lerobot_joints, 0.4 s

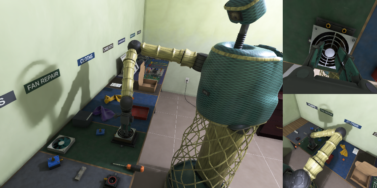R joints 100 40 51 110 -94 -57 -74, 665 -175 73, 1 1 -100, -60 -80 -1, 44. Torso joints 819. Base. Camera 941 659 858, -36 -80 -48, -92 38 6
{"j1.pos": 100.0, "j2.pos": 40.4, "j3.pos": 51.3, "j4.pos": 110.3, "j5.pos": -94.3, "j6.pos": -56.8, "j7.pos": -74.3, "grip.pos": 39, "t1.pos": 819.4, "forward.pos": 0.0, "left.pos": 0.0, "turn_left.pos": 0.0}

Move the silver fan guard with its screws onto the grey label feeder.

{"j1.pos": 100.0, "j2.pos": 40.5, "j3.pos": 51.3, "j4.pos": 110.2, "j5.pos": -94.1, "j6.pos": -56.7, "j7.pos": -74.5, "grip.pos": 0, "t1.pos": 819.4, "forward.pos": 0.2, "left.pos": 0.0, "turn_left.pos": 0.0}
